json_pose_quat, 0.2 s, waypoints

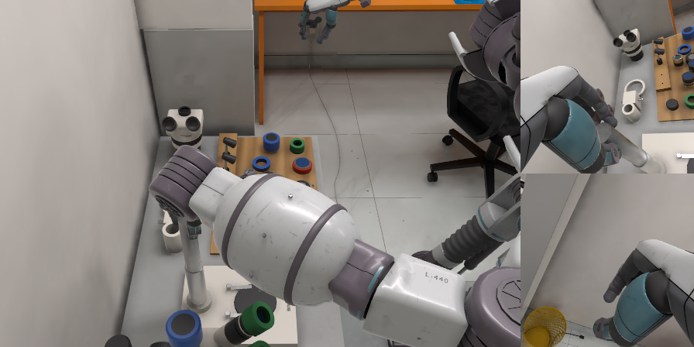R 441 -599 1054, 18 -3 -98, 97 -17 18, 15, tips 22 33 154, 23 83 155, 9 55 93. L 752 245 1152, 0 0 -100, -45 89 -1, 22, tips 23 -35 153, 34 -78 155, 8 -77 154. Base. Camera 618 868 1893, 0 -71 -70, -100 1 0
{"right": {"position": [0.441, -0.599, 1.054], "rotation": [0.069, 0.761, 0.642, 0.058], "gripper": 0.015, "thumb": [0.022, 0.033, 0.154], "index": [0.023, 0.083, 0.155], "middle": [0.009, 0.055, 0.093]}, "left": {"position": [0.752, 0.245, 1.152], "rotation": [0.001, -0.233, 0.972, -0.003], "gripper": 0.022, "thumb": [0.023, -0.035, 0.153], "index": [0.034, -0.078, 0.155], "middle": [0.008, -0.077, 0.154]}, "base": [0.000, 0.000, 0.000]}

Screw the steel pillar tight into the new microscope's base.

{"right": {"position": [0.441, -0.600, 1.053], "thumb": [0.021, 0.033, 0.154]}, "left": {"position": [0.753, 0.244, 1.153], "rotation": [0.000, -0.234, 0.972, -0.001], "gripper": 0.010, "thumb": [0.023, -0.033, 0.153], "index": [0.034, -0.079, 0.155], "middle": [0.008, -0.078, 0.154]}}
